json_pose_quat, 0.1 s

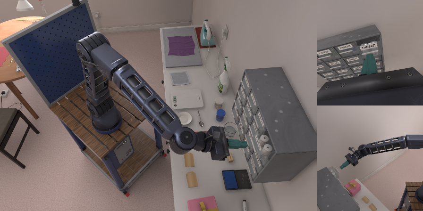R 964 23 39, 70 68 -24, 70 -72 -1, 0. Camera 1036 -442 808, -44 42 -80, 74 67 -6
{"arm": {"position": [0.964, 0.023, 0.039], "rotation": [0.235, -0.731, -0.292, -0.571], "gripper": 0.000}}

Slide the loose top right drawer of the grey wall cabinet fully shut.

{"arm": {"position": [0.985, 0.044, 0.035], "rotation": [0.242, -0.720, -0.297, -0.579]}}
